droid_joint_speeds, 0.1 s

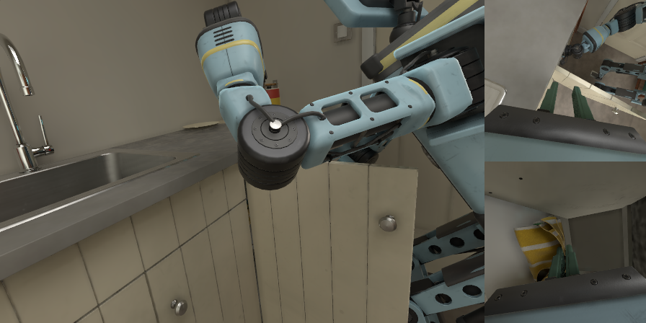R joints 68 1 -68 65 -45 -44 -2, 649 59 635, 94 22 -26, 26 6 96, 4. L joints 103 51 -30 110 105 -109 -20, 470 254 1014, 9 -46 -88, -98 -18 0, 28. Torso joints 300. Base. Camera 133 819 1064, 54 -80 -26, -84 -53 -12

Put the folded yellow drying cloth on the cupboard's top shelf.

[-0.12, 0.02, -0.03, 0.00, -0.18, -0.01, 0.13, 0.98, 0.00, 0.00, 0.00, 0.00, 0.00, 0.00, 0.00, 0.74, 0.000, 0.000, 0.000, 0.00]
